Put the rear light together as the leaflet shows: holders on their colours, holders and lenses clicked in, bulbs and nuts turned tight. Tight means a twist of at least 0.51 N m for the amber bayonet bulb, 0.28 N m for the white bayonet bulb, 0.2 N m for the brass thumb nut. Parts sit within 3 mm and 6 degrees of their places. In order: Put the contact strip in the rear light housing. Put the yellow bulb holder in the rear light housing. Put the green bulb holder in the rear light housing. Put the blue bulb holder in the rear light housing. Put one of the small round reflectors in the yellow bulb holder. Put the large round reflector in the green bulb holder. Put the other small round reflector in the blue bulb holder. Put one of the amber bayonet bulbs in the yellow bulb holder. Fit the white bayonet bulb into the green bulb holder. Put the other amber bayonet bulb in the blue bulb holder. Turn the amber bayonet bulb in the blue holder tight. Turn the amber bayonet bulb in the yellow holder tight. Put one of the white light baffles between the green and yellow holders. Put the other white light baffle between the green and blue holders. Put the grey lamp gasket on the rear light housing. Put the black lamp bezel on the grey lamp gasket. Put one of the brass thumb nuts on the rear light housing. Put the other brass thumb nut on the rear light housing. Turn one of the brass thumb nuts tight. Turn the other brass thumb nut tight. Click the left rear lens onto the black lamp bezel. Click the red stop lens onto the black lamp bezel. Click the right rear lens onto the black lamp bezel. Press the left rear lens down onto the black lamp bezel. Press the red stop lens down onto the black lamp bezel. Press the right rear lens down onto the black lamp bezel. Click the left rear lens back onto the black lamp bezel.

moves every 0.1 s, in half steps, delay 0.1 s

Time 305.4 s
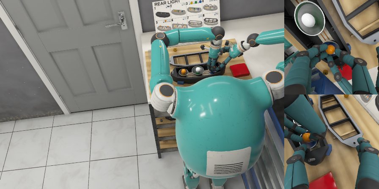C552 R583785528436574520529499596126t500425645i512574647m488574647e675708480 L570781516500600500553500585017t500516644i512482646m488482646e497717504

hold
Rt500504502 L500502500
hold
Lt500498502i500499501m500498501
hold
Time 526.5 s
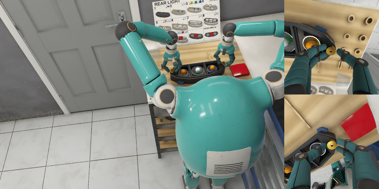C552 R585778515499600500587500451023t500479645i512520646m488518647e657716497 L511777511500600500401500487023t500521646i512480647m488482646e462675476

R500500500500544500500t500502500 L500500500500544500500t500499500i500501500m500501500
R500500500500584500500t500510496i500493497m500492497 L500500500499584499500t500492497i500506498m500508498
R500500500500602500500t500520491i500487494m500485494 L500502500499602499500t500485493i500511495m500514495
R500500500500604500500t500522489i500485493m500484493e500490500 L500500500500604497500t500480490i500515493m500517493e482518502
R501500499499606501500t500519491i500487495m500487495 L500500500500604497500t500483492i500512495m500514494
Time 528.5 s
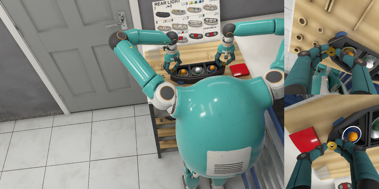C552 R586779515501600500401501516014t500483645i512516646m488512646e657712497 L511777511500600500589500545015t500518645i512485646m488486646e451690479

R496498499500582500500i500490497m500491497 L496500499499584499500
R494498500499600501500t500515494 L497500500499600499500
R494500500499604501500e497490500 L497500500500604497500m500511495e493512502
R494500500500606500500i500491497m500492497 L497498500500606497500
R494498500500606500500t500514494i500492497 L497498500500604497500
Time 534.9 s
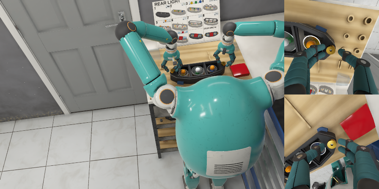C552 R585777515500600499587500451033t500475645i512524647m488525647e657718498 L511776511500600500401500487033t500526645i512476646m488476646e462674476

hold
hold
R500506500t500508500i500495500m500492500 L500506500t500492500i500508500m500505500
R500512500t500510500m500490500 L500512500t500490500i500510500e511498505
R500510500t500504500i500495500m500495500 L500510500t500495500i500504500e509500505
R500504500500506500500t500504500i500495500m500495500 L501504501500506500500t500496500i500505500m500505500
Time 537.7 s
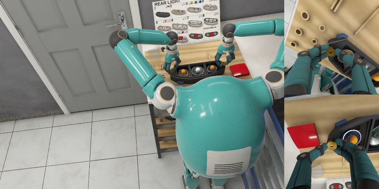C552 R586779516501600500400501499014t500483645i512516646m488512646e657713497 L512778511500600500580500560014t500516645i512486646m488484646e452688479

R496498499499576501500m500485494 L497498497499576499500
R494498497499594501500 L496498499499592499500e494508500
R493498499500592500500 L494498497499590499500
R493498499501558501500 L496498499500558500500
hold
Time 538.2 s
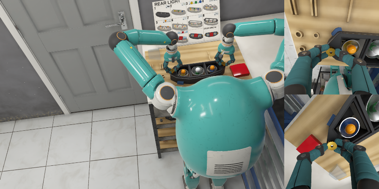C552 R586779515501600500420501559013t500483645i512516646m488512646e656713497 L512778511500600500600500500014t500516645i512486645m488485646e450691479

hold
L494498500500500500500
hold
Lt500474487i500517493m500519492
R493500502499506501500 L494498500500504500500
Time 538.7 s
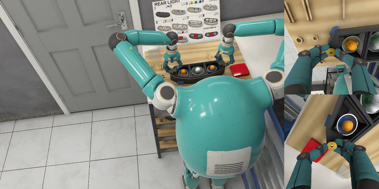C552 R586779515501600500426500567013t500483645i512516646m488512646e657713497 L512778511500600500599500490014t500516645i512486645m488485646e450691479

R493500502499540501500 L494498500500540500500
R492498500500576500500e494490500 L494498500500578500500e494506500
R492498500500594500500 L494498500499594499500
R493498502500590500500 L494498500499588499500
R493500502500558503500 L494498500500556500500
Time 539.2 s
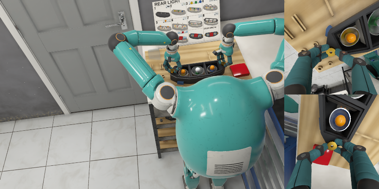C552 R586779515501600500465501594013t500483645i512516646m488512646e656711497 L512778511500600500584500445014t500516645i512486646m488485646e449693480

R493498502500520503500 L494498500500520500500
Lt500475487i500516493m500517492
hold
R493498502500506500500 L496498502500506500500
R493498502500540500500 L496498502500540500500e503496500
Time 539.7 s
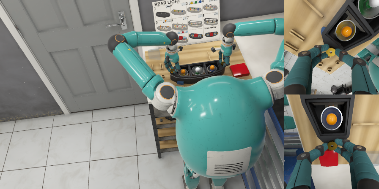C552 R586779515500600499490501600013t500484645i512516646m488512646e657711497 L512778511500600500567500426014t500516645i512486646m488485646e448695480

R494498500500576500500 L496498502500576500500
R494498500501592501500e499488499 L496498502500592500500
R493498502501590501500 L496498502500590497500
R494498503500558500500 L496498502500558497500
R496498502499520501500 L496498502500520500500
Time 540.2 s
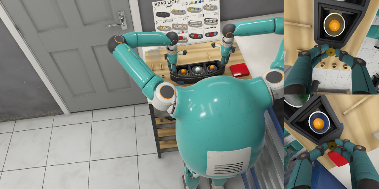C552 R586779515501600500552500585013t500484644i512516646m488513646e656710497 L512778511500600500509500400014t500516645i512486646m488485646e448696480

hold
hold
R496498502500540500500 L497498503500542500500e500498500
R496498502500582500500 L497498503499582499500
R497498503500596500500e499488499 L497498503499598499500
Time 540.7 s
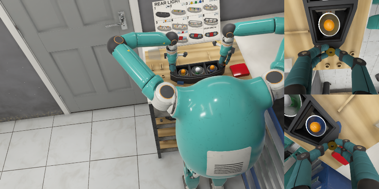C552 R586779515500600499569500572013t500484644i512516646m488512646e656709497 L511778511500600500488500401014t500516645i512486646m488485646e447697480

R497498503500592500500 L497498503501592499500
R499498501501558501500 L500498500501558499500t500474486i500519492
R499498501 L503498500i500522490m500516493e503496500
hold
Lt500474486i500524490
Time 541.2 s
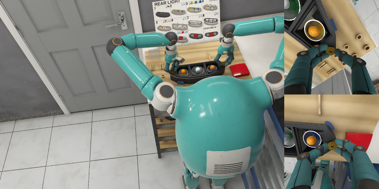C552 R585779515500600500598500519013t500484644i512516646m488513646e656708496 L510778511500600500433500426013t500515644i512483646m488487645e446699480

R499498501499500501500
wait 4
Rt500523489i500481492m500484493
hold
hold
Rt500514494i500489496m500490496 Lt500484493i500515495m500509497
Rt500502499i500498499m500498499 Lt500497499i500503499m500502499
Rt500499500i500501500m500501500 Lt500501500i500499500m500499500
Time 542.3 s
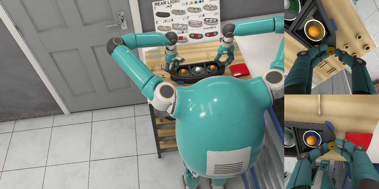C552 R585779515500600499598500519014t500484645i512517646m488513646e656708496 L511778511500600500433500426014t500515644i512483646m488487645e446698480

Rt500498500i500502500m500502500 Lt500502500i500498500m500498500
Rt500497500i500503500m500503500 Lt500503500i500497500m500497500
Rt500494500i500506500m500508500 Lt500505500i500494500m500493500
Rt500493500i500507500m500510500 Lt500506500i500495500m500492500
Rt500495500i500504500 Lt500505500m500493501
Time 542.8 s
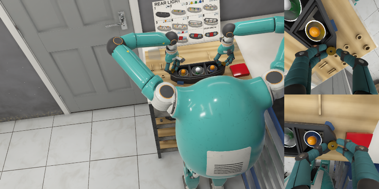C552 R585779515499600499598501519025t500478645i512522646m488520647e656708496 L511777511500600500432500426025t500521645i512478647m488481645e447698480

Rm500504500
Rm500501500
R500498500m500499500 L500498500
R500492500 L500492500
R500488500500484500500 L500488500500484500500
R500492500501442499500 L500492500500442500500
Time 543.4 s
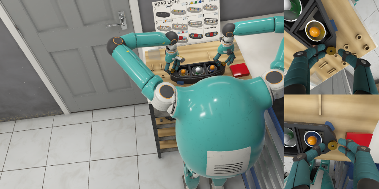C552 R585778515500600499598501519033t500475645i512525647m488525647e656707496 L511777511500600500432500426032t500525645i512476647m488476646e447698480

R500498500501406499500 L500498500499406501500e504488498
R500500500500394500500 L500500500500394503500
R500500500500392500500e503506500 L500498500501392501500
R500500500500390500500 L500500500501390501500
R500500500500390500500 L500500500500390503500e507484498
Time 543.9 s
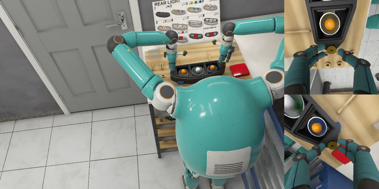C552 R585777515500600499555500584033t500475645i512525647m488525647e656709497 L511776511500600500506500400032t500525645i512476647m488476646e447695479

R500500500500390500500 L500502500500392503500
R500498500501392501500e503506500 L500498500501392501500
R500500500501392501500 L500498500501392501500
R500500500501392499500 L500500500501390501500e508482497
R500500500501392499500 L500500500500392503500
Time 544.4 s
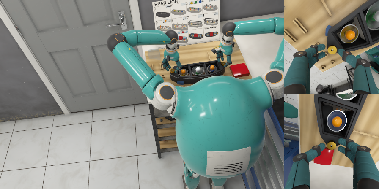C552 R585777515500600500456500590033t500475645i512525647m488525647e657711497 L511776511500600500589500454032t500525645i512476647m488476646e449692479

R500500500500392500500e500502500 L500498500500392503500
R500500500500392500500 L500500500501392501500
R500498500500408500500 L500500500501410501500
R500500500500450500500 L500500500500450500500e504492498
L500500500
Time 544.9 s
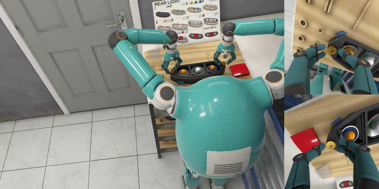C552 R585777515500600500401500513033t500475645i512525647m488525647e657713497 L511776511500600500588500548032t500525645i512476647m488476646e451688478

hold
hold
R501508501t500505501i500493500m500493500 L503508500t500494500i500507500m500506500
R504514501t500511501i500488500m500488500 L507514501t500489500i500512500m500512500
Rt500511500i500488500 Lt500489500
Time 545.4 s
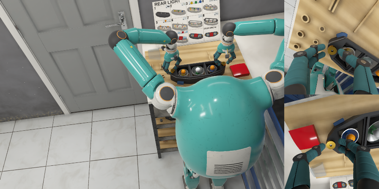C552 R585778516500600500400500507031t500476645i512524647m488524647e657714497 L511776511500600500584500553030t500524645i512477647m488477646e451688479

R501502501t500508497i500495498m500494498 Lt500493498i500506498m500506498
Rt500516492i500489495m500489495 L500500500t500483491i500514493m500512494
Rt500524486i500483491m500483491 Lt500473484i500523488m500521489
Rt500526486i500481491m500481491
Rt500528484i500479490m500480490 Lt500473484i500523489m500520490
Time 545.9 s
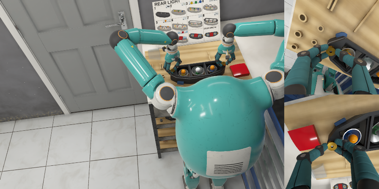C552 R586779516500600500400501507015t500483645i512515646m488515646e657715497 L512778511500600500585500553014t500516644i512484646m488485645e452688480

Rt500530483i500477489m500477489 Lt500473484m500520490
R499498501500506500500 L500498500500506500500
R499498501500538500500 L500498500500538500500
R499498501500568500500 L499498501499566499500
R499498501500552500500 L500498500500550497500t500478488i500520491m500516493e496504499
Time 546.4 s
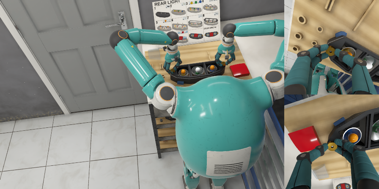C552 R586779516500600500402500519014t500484644i512514645m488514645e657714497 L512778511500600500591500542013t500515644i512484646m488486645e452689480

L500498500501520499500t500479490m500515494
L500498500500504500500t500476487i500522490m500517493
Lt500473485i500525488m500519491
R499498501500506500500 L499500501500506500500
R499498501500538500500e497490500 L499500501500538500500
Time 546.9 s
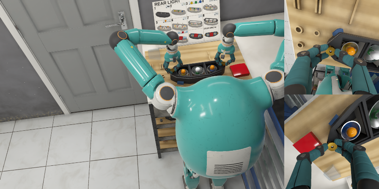C552 R586779516500600500409500541014t500484644i512514645m488514645e657714497 L512778511500600500598500521013t500515644i512484646m488486645e452689480

R499500501500568500500 L500500500499568499500
R499500501500552500500 L499500501500552497500
hold
hold
hold
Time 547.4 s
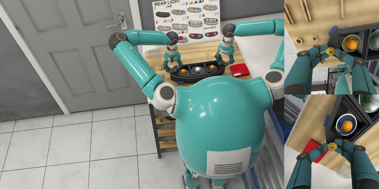C552 R586779516500600500428500570014t500484644i512514645m488515645e657713497 L512778511500600500599500487013t500515644i512484646m488487645e450691480

R499500501500538500500 L500500500500540500500
R499500501500572500500 L500500500500572500500e499504501
R499500501500554500500 L500500503499552499500
L500500503499520499500
hold
